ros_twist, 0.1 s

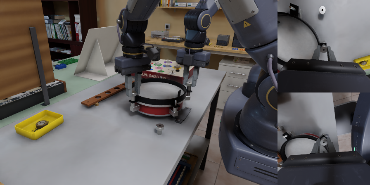R 319 -61 105, 0 0 -100, -99 15 0, 23. L 457 129 106, 0 1 -100, 40 92 0, 23. Base. Camera 142 644 369, 45 -79 -40, -87 -50 1

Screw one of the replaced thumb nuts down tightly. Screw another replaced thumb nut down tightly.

right_twist: {linear: {x: 0.005, y: -0.006, z: 0.000}, angular: {x: -0.01, y: 0.00, z: -2.28}}
right_gripper: {position: 0.014}
left_twist: {linear: {x: 0.000, y: 0.000, z: 0.000}, angular: {x: 0.00, y: 0.00, z: -2.26}}
left_gripper: {position: 0.014}
cmd_vel: {linear: {x: 0.000, y: 0.000}, angular: {z: 0.00}}
